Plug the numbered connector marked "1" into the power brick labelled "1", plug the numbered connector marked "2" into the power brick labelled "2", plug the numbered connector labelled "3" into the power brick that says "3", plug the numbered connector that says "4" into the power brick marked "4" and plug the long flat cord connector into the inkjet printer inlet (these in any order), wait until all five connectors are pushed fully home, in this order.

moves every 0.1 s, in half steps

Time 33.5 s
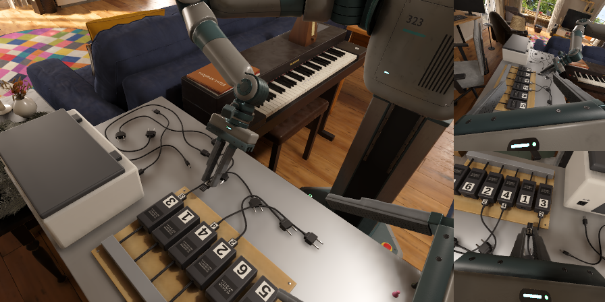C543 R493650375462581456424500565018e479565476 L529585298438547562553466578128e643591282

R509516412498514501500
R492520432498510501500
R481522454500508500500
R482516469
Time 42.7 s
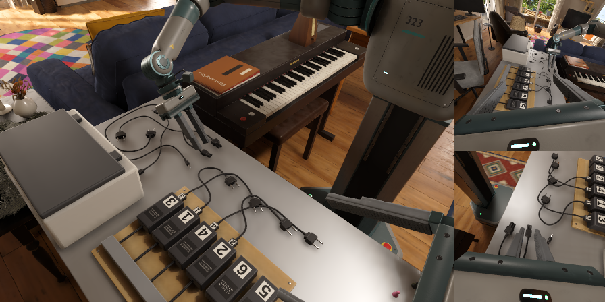C543 R486654417549581467443501418028e488563509 L529585298438548562553466578128e643592282

R506536499499502503500
R504520500
hold
hold
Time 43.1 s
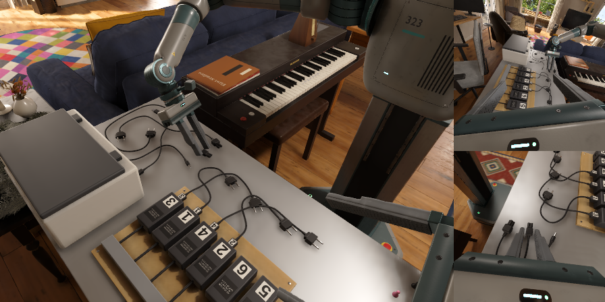C543 R487659417548581466442500418028e488564508 L529585298438548562553466578128e643592282

hold
R503498501500500500472
hold
hold
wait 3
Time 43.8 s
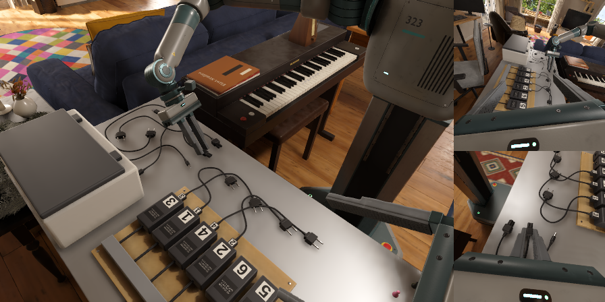C543 R487659417548581466442500418018e488564508 L529585298438547562553466578128e643592282

R501482497500502500500
R496466493500506500500
R491458487500520500500
R485460481500534500500
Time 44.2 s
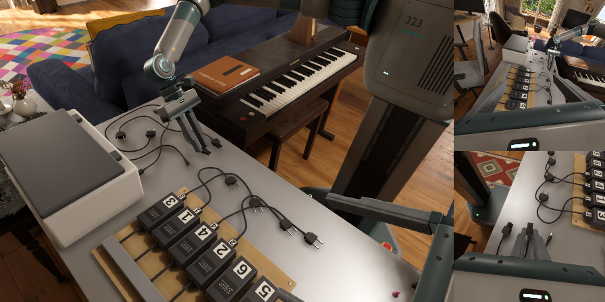C543 R486654415545581463437500422018e489563509 L529585298438547562553466578128e643592282

R478468475500544500500
R472476472500548500500
R468482469500548500500
R467486467498548501500
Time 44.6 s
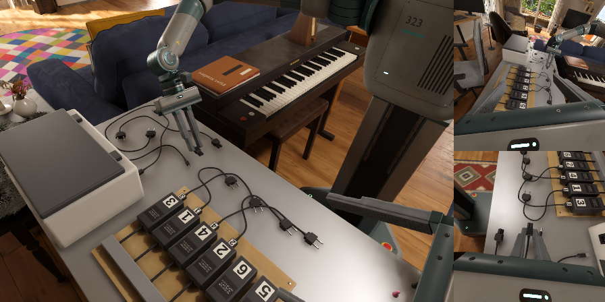C543 R481651411534581453419500442018e491562513 L529585298438547562553466578128e643592282

R467490467498550501500
R467492467498550501500e499488503
R466492468498550501500e499488498
R466492468498548501500e497494495
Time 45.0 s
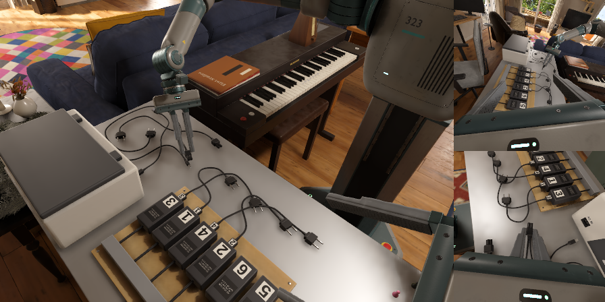C543 R475650405519581444406500467018e492560515 L529585298438547562553466578128e643592282

R466494468500548500500
R467494470500548500500
R467494470500550500500
R465492471498550501500
